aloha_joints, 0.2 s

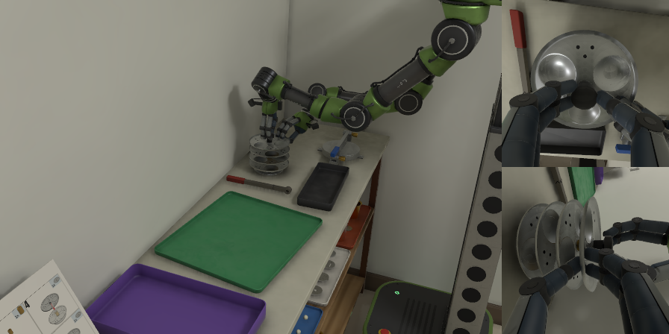R joints -9 18 76 30 -76 -61, 649 41 115, 37 89 -26, 10 24 97, 0, tips 0 -9 145, 12 6 146, -12 6 146. L joints -5 36 68 40 -97 104, 676 100 144, 1 1 -100, 2 -100 -1, 22, tips 0 20 145, 12 -18 146, -12 -20 146. Torso joints 708. Base. Camera -5 1887 964, 35 -82 -45, -92 -40 2
[-0.087, 0.633, 1.191, 0.690, -1.692, 1.810, 0.18, 0.000, 0.020, 0.145, 0.012, -0.018, 0.146, -0.012, -0.020, 0.146, -0.161, 0.320, 1.320, 0.527, -1.325, -1.068, 0.00, 0.000, -0.009, 0.145, 0.012, 0.006, 0.146, -0.012, 0.006, 0.146, 0.708, 0.000, 0.000, 0.000]

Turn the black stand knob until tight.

[-0.089, 0.737, 0.992, 0.697, -1.910, 1.405, 0.06, 0.000, -0.009, 0.130, 0.012, 0.005, 0.136, -0.012, 0.003, 0.137, -0.159, 0.323, 1.321, 0.526, -1.328, -1.066, 0.00, 0.000, 0.002, 0.140, 0.012, 0.002, 0.145, -0.012, 0.001, 0.144, 0.708, 0.000, 0.000, 0.000]
